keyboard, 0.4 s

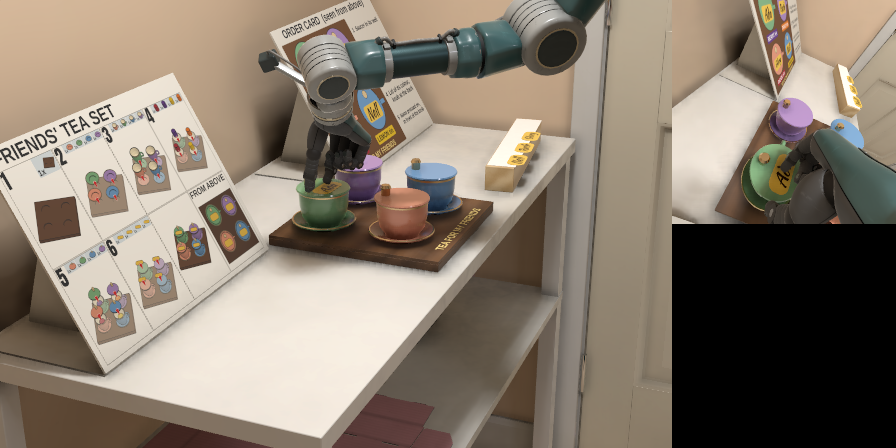R -34 548 1592, -27 96 4, 47 10 88, 24, tips 15 20 125, 15 73 125, 7 43 75, -10 40 66, -21 39 59. Base. Camera 1433, -1 36 93, 100 2 0

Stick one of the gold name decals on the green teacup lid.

> f3 x1
